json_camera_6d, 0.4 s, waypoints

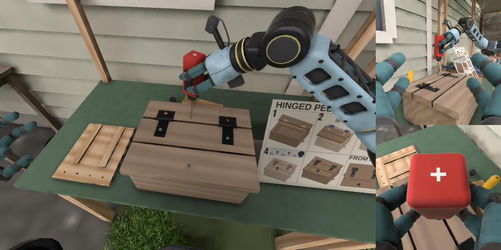R 14 -121 426, -63 6 77, 59 -61 53, 35, tips 19 -26 130, 19 26 131, -19 26 131, -19 -26 131. L -340 26 331, 85 -52 6, 45 68 -58, 80, tips 19 48 131, 19 -48 131, -19 -48 131, -19 48 131. Base. Head 8 49. Camera 581, 0 -65 -76
{"right": {"position": [0.014, -0.121, 0.426], "rotation": [-0.506, -0.786, -0.355, 0.587, -0.615, 0.527], "gripper": 0.035, "thumb": [0.019, -0.026, 0.130], "index": [0.019, 0.026, 0.131], "middle": [-0.019, 0.026, 0.131], "ring": [-0.019, -0.026, 0.131]}, "left": {"position": [-0.340, 0.026, 0.331], "rotation": [-0.266, -0.520, -0.812, 0.452, 0.676, -0.582], "gripper": 0.080, "thumb": [0.019, 0.048, 0.131], "index": [0.019, -0.048, 0.131], "middle": [-0.019, -0.048, 0.131], "ring": [-0.019, 0.048, 0.131]}, "base": [0.000, 0.000, 0.000], "head": [0.138, 0.856]}

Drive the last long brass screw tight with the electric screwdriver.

{"right": {"position": [-0.072, -0.149, 0.458], "rotation": [-0.492, -0.798, -0.347, 0.618, -0.601, 0.507], "gripper": 0.022, "thumb": [0.019, -0.003, 0.122], "index": [0.019, -0.009, 0.115], "middle": [-0.019, -0.009, 0.115], "ring": [-0.019, 0.009, 0.116]}, "left": {"position": [-0.339, 0.026, 0.331], "rotation": [-0.266, -0.520, -0.812, 0.451, 0.677, -0.582], "gripper": 0.079, "thumb": [0.019, 0.048, 0.131], "index": [0.019, -0.047, 0.131], "middle": [-0.019, -0.048, 0.131], "ring": [-0.019, 0.048, 0.132]}, "base": [0.000, 0.000, 0.000], "head": [0.138, 0.856]}
